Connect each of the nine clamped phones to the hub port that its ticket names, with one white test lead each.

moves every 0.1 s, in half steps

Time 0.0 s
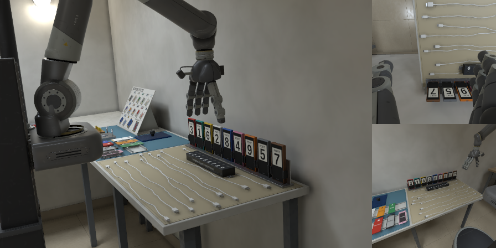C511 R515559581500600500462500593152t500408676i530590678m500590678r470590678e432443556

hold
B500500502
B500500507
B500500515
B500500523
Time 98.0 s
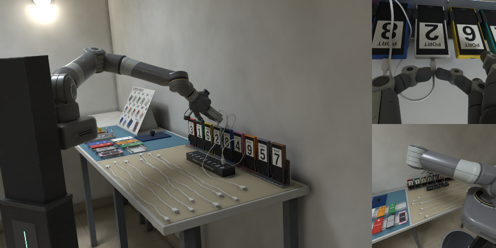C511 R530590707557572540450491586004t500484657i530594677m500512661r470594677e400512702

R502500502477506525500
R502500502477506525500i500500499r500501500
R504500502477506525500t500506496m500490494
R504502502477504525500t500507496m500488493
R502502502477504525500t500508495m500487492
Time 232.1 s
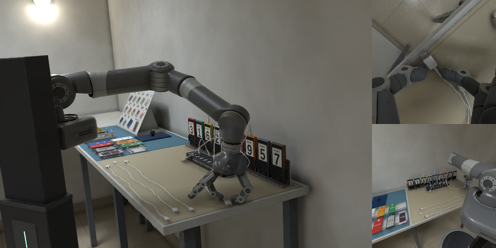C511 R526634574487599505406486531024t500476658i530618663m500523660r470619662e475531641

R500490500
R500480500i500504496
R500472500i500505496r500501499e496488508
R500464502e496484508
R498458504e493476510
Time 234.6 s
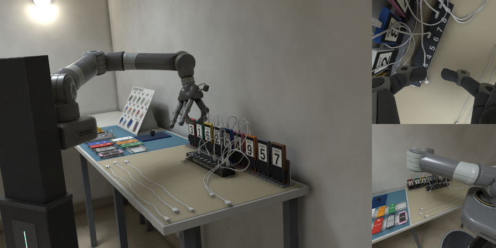C511 R507591685514596476431493428024t500475658i530625657m500523660r470624657e399517703

R492596546502500500500e500550508
R497582518e504542504
R502564498e508534502
R506552492e506532502
R507542490e508524500
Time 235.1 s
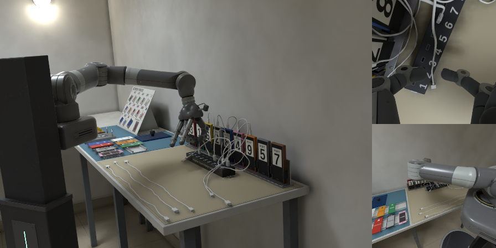C511 R506612691514596477431493428024t500475658i530625657m500523660r470624657e399529705

R507536490
R504526492
R502518494
R500514496
R500508498
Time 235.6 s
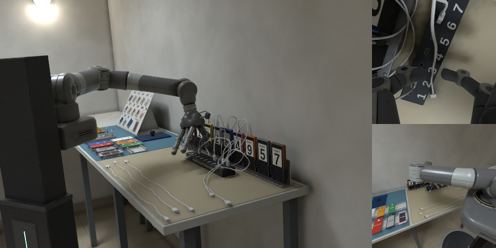C511 R507619689514596477431493428024t500475658i530625657m500523660r470624657e401533704

R500504498
hold
R500500500
hold
Rt500504500m500496500
Rt500505500m500495500
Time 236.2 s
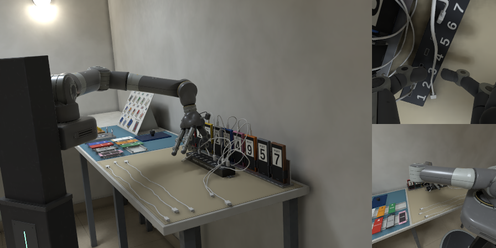C511 R507619689514596477431493428021t500477658i530625657m500521660r470624657e401533704

hold
Rt500504500m500495500
Rt500503500m500495500
Rt500503500m500495500
Rt500504500m500495500
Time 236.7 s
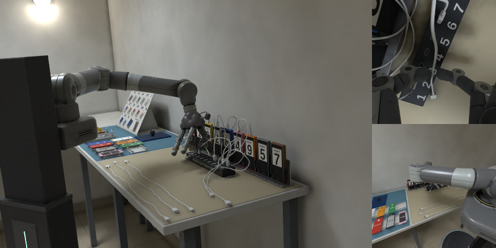C511 R507619689514596477431493428009t500482658i530625657m500514660r470624657e401533704

Rt500504500m500495500
Rt500504499m500495500
Rt500504499m500495500
Rt500504499m500495500
Rt500505500m500495500
Rm500495500
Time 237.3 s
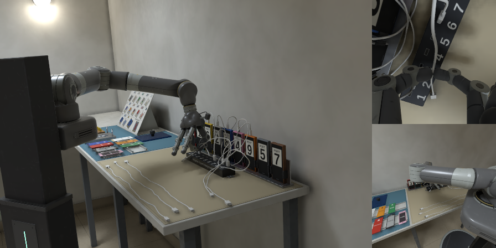C511 R507619689514596477431493428000t500486659i530625657m500508661r470624657e401533704

Rt500503498i500499501m500496498r500499501
Rt500506496i500496504m500491495r500494505
Rt500508494i500493506m500488492r500493506
R500498500t500508495i500492507m500488493r500492506
R500490500i500492506r500492506
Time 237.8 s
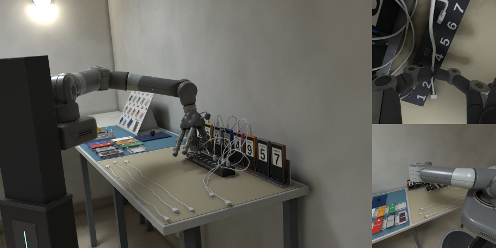C511 R507619689514596477431493428000t500486659i530620661m500508661r470619662e401533704

R500480498i500492506r500492506
R496468498i500492506r500492505
R492458496500498500500i500492505r500492505
R483446489500494502500i500493504r500492505
R471442480500490506500i500497502r500492505e476466501
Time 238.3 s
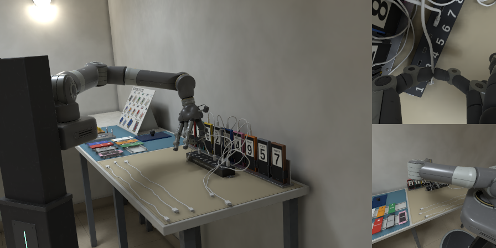C511 R506611688514596478432493427000t500486659i530608670m500508661r470607670e398527705

R457452472499484510500i500495503r500492505
R446470465501478512500i500495503r500493503
R438488465501476514500i500497502
R436500465499476514500i500498501r500497501
R436508467499474514500r500498501
